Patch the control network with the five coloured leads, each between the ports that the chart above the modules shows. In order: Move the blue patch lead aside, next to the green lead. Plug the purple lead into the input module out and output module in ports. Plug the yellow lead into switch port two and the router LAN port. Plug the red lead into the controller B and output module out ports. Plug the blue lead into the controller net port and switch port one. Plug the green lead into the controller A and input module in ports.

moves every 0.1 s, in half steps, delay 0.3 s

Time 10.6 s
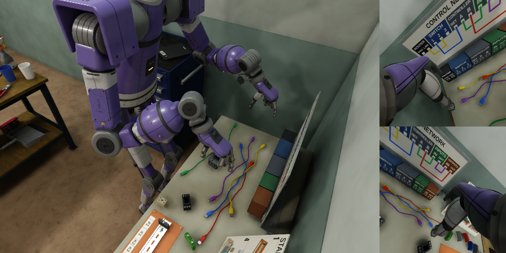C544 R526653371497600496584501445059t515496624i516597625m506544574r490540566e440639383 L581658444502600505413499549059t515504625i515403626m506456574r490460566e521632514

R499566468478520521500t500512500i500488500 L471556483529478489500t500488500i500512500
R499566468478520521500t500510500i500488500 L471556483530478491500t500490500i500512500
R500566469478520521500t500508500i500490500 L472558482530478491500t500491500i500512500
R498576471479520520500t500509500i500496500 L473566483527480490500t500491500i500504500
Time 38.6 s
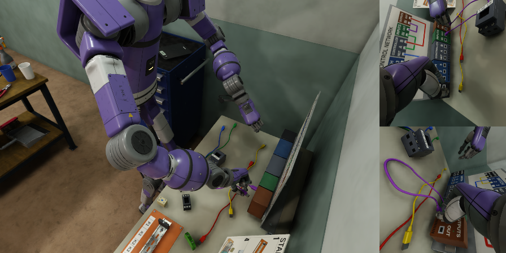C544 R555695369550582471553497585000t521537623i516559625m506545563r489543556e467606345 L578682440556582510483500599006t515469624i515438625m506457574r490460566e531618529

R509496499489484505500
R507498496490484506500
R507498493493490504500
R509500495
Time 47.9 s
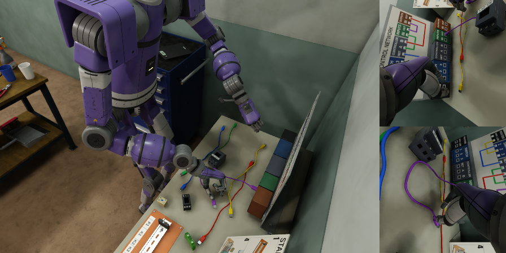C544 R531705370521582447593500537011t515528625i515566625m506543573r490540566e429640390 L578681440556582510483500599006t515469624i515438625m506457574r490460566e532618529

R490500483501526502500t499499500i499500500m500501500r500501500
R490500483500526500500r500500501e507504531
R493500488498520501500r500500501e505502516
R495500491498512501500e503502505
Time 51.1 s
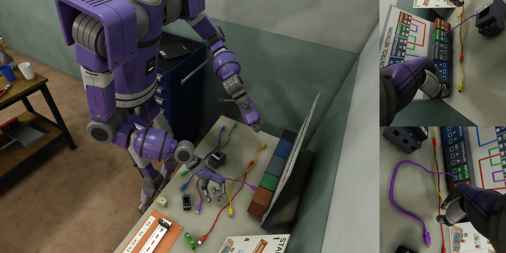C544 R528702365506582443599500511010t515529624i515564625m506544574r490540566e430641399 L578681440556582510483500599006t515469624i515438625m506457574r490460566e532618529

hold
hold
hold
hold
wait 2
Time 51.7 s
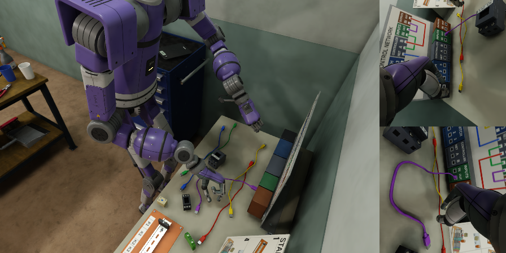C544 R528702365506582443599500511010t515529624i515564625m506544574r490540566e430641399 L578681440556582510483500599006t515469624i515438625m506457574r490460566e532618529

hold
hold
hold
hold
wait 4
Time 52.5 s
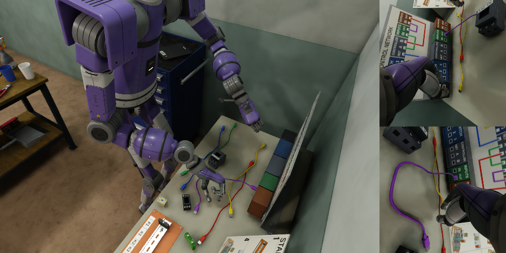C544 R528702365506582443599500511010t515529624i515564625m506544574r490540566e430641399 L578681440556582510483500599006t515469624i515438625m506457574r490460566e532618529

hold
hold
hold
hold
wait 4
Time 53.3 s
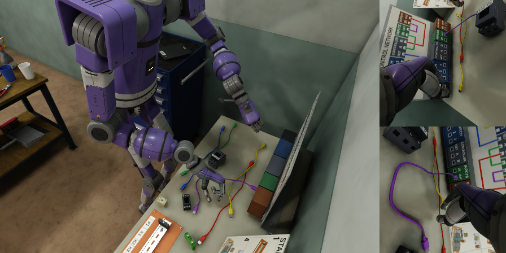C544 R528702365506582443599500511010t515529624i515564625m506544574r490540566e430641399 L578681440556582510483500599006t515469624i515438625m506457574r490460566e532618529

hold
hold
hold
hold
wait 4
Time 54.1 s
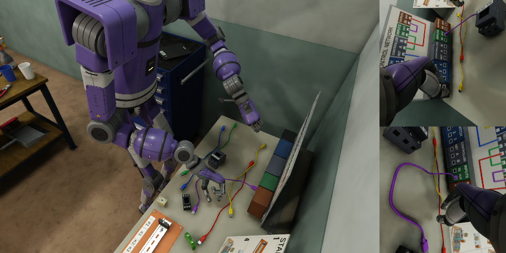C544 R528702365506582443599500511010t515529624i515564625m506544574r490540566e430641399 L578681440556582510483500599006t515469624i515438625m506457574r490460566e532618529

hold
hold
hold
hold
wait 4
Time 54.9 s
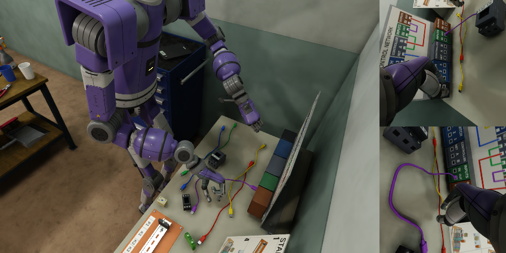C544 R528702365506582443599500511010t515529624i515564625m506544574r490540566e430641399 L578681440556582510483500599006t515469624i515438625m506457574r490460566e532618529

hold
hold
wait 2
R496500500500506500500e499500506
R491498501500512500500e497500511
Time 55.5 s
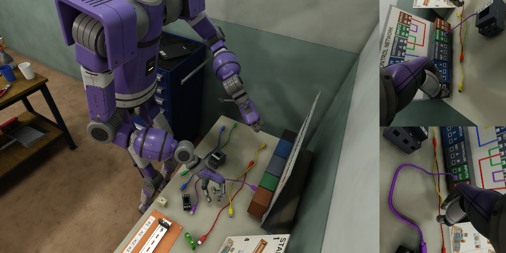C544 R528702365506582443599500511010t515529624i515564625m506544574r490540566e430641399 L578681440556582510483500599006t515469624i515438625m506457574r490460566e532618529

R484498501500520500500e497500518
R478496499500526500500e497502523
R476496499500532500500e500502526
R471496499500536500500e501500528
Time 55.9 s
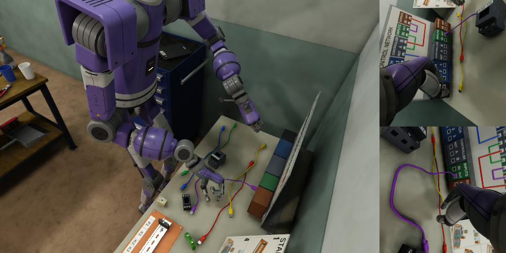C544 R527702365504582443600500507010t515529624i515564625m506544574r490540566e430641400 L578681440556582510483500599006t515469624i515438625m506457574r490460566e532618529

R471494499497536499500e502500522
R471496499498534501500e502500515
R473508498500526500500e501500502
R477518497500520500500e500500488
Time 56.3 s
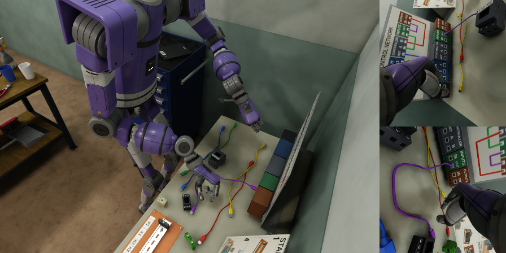C544 R520701365489582444598500481010t515529624i515564625m506544574r490540566e430642405 L578681440556582510483500599006t515469624i515438625m506457574r490460566e532618529

R485526498e500500477
R492528498e501500471
R500522493e506500471
R505516490500498500500e507500470
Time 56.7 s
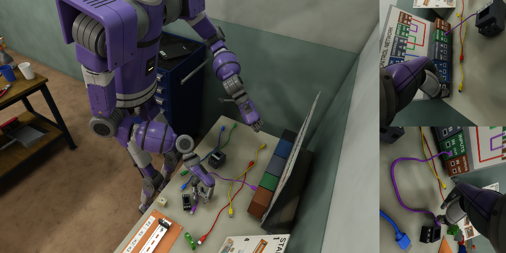C544 R514703365479582447593500463010t515529624i515564625m506544574r490540566e430642406 L578682440556582510483500599006t515469624i515438625m506457574r490460566e532618529

R511508484500496500500e509498464
R511502477500494500500e508496467
R508500471
R504500472
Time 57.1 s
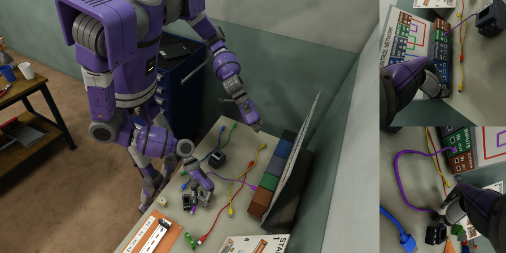C544 R514708363479582446593500464010t515529624i515564625m506544574r490540566e431642400 L578682440556582510483500599006t515469624i515438625m506457574r490460566e532618529

R501500471
R499500475
R498500485
hold
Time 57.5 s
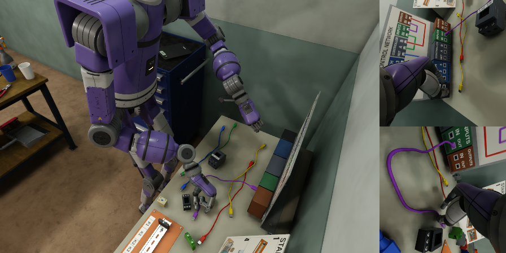C544 R516708358480582446594500466010t515529624i515564625m506544574r490540566e432641394 L578681440556582510483500599006t515469624i515438625m506457574r490460566e531618529

hold
hold
hold
R507500496500508500500t501498500i500502500
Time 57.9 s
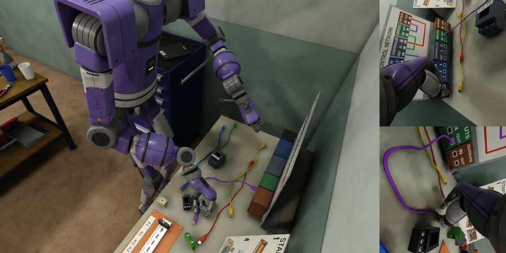C544 R516708354481582446594500466010t515529624i515564625m506544574r490540566e432641392 L578682440556582510483500599006t515469624i515438625m506457574r490460566e531618529

R512500493500514500500
R516498488500510500500t500498500
R514498484500504500500
R509500488
